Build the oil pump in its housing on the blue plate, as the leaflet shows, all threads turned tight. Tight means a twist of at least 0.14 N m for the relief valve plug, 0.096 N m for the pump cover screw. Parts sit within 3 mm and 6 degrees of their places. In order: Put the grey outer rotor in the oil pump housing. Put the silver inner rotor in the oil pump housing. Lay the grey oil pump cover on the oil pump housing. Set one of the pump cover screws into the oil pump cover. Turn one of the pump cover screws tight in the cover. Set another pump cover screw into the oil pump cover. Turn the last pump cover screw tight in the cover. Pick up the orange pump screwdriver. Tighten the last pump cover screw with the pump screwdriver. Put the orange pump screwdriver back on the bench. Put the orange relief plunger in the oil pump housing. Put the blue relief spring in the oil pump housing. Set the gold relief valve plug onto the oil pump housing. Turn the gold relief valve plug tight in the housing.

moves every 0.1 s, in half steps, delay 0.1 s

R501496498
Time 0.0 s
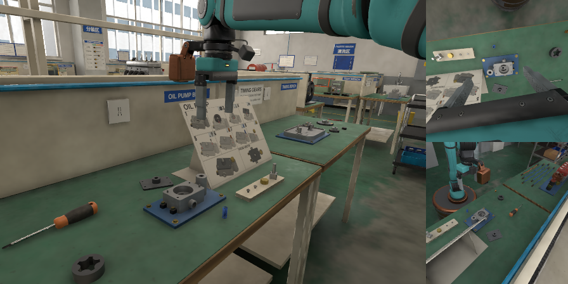C516 R507526408500600500445500417110

R499486494
R494468491500500502500
R475474473503500505500
R453502452506498509500
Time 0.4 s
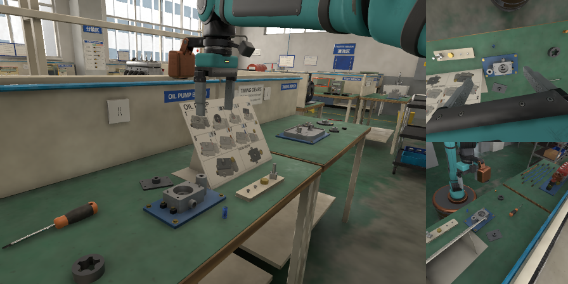C516 R506523406499600500445500417110

R434536434509498510500
R426558428509498512500
R427568429508498515500
R427568429508498515464
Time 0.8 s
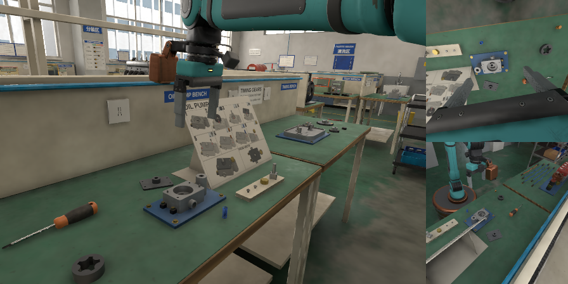C516 R495530396493600505446500416110

R427568429508498515500
R426568428510498514500
R426570428510498514500
R426568428508498515500
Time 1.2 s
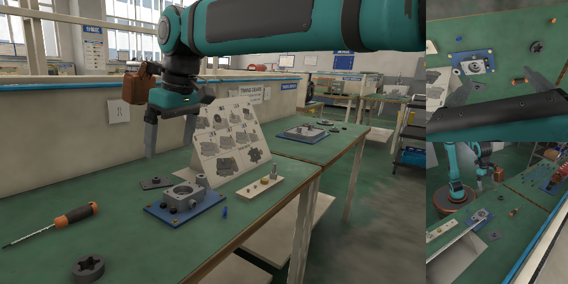C516 R479545382484598511447501415107

R427568429508498515500
R427568429508498515500
R427568429508498515500
R425568430508498515500
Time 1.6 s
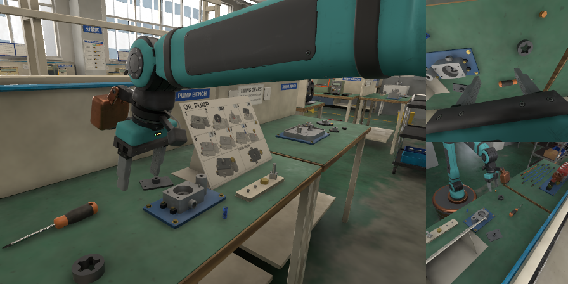C516 R467556371477596515448501415074

R427568429508498515500
R427568429508498515500
R437568437507498513500
R449570451505498511500
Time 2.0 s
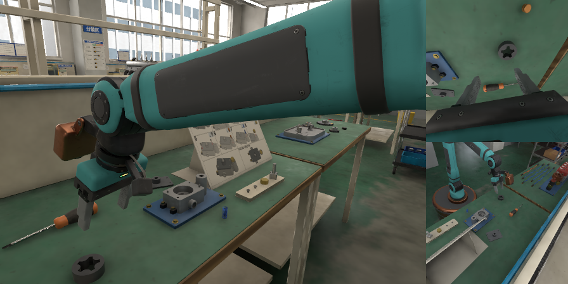C516 R454569358469593520449501414074

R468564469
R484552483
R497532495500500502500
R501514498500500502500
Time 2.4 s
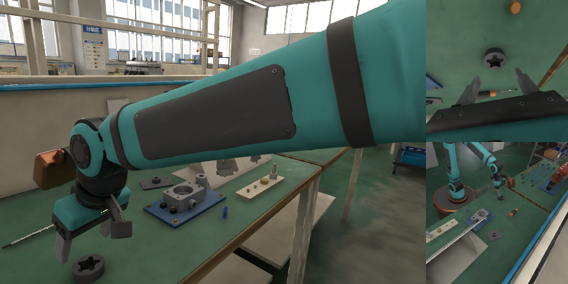C516 R448581353465591521449500414074

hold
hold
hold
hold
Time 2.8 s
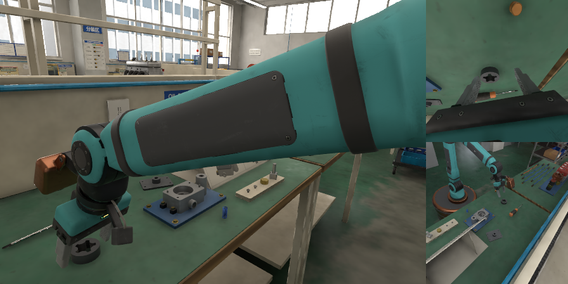C516 R448581353464591521449500414074

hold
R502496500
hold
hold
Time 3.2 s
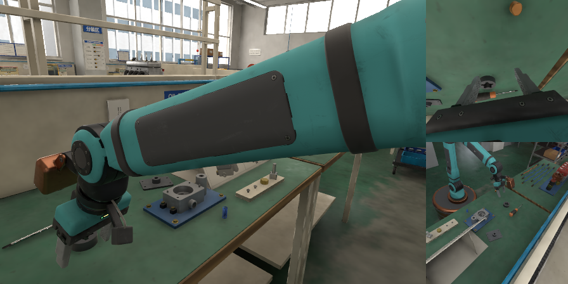C516 R448581353464591521449500414074

hold
R500480500
R498462507
R482452529
R466460556
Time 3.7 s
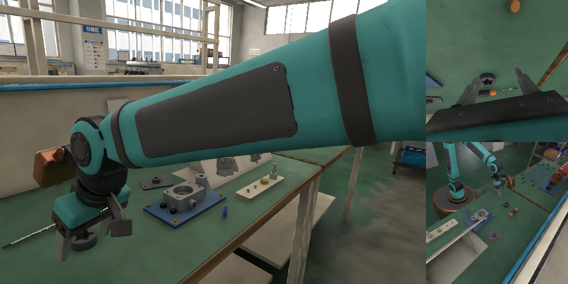C516 R447576355464591521449500414074

R452478580500500502500
R448494589
R455514577
R467530558
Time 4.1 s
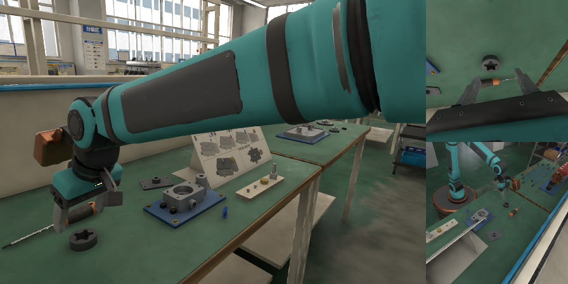C516 R438575370464591521449500414074

R483536531
R493530512
R500520502
hold
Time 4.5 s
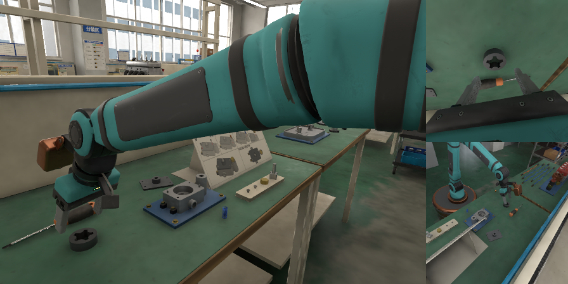C516 R436581374464591521449500414074

hold
hold
R500510498
R500522498
R500534500
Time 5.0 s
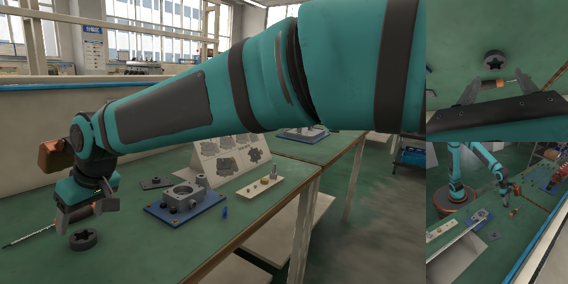C516 R436581374464591521449500414074

R502534500
R502530500
R501522498
R501514498
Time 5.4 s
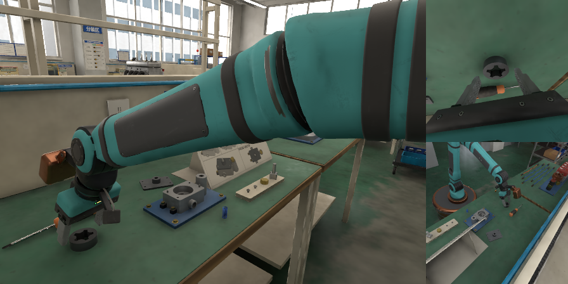C516 R435588374464591521449500414074

hold
hold
R502498500502500500472
hold
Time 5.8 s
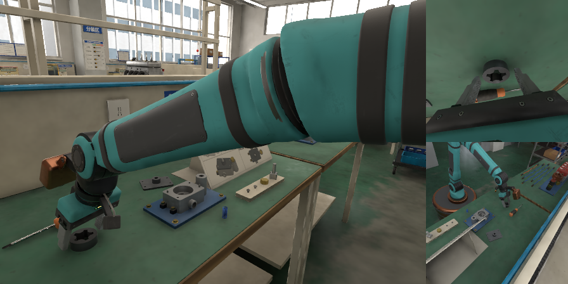C516 R436590374464591521449500414074

hold
hold
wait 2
R502478500
R505456503500502500500
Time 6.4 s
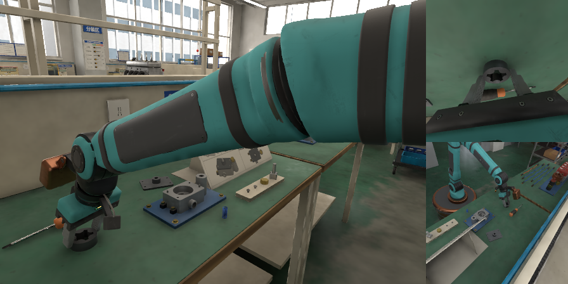C516 R436590374464591522449501414055

R518428514
R538418528500506502500
R559428547500508502500
R577448561500512500500
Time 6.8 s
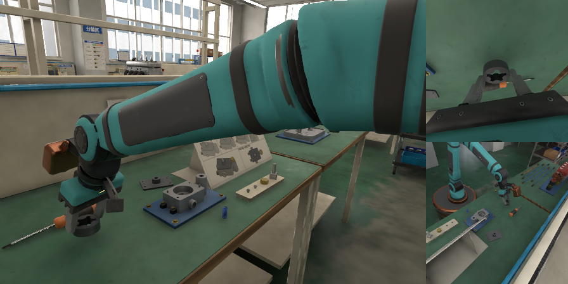C516 R440578377464590523447500415055

R586468572500512500500
R589476575500512500500
R591478576500512500500
R591478576502514500500
